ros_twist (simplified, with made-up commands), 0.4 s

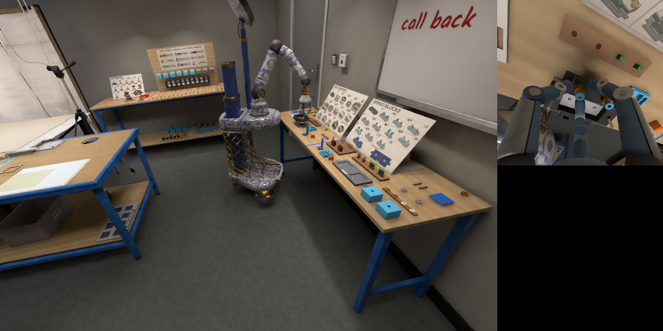R 421 65 802, 0 1 -100, 31 -95 -1, 27, tips 0 -22 147, 19 10 147, -19 11 146. Base. Camera 429 -1674 1392, -25 81 -53, 97 24 -9

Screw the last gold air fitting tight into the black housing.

twist: {linear: {x: 0.000, y: 0.001, z: 0.001}, angular: {x: 0.00, y: -0.02, z: 2.03}}
gripper: {position: 0.027}
thumb: {thumb_x: 0.000, thumb_y: 0.000, thumb_z: 0.000}
index: {index_x: 0.000, index_y: 0.000, index_z: 0.000}
middle: {middle_x: 0.000, middle_y: 0.000, middle_z: 0.000}
cmd_vel: {linear: {x: 0.000, y: 0.000}, angular: {z: 0.000}}
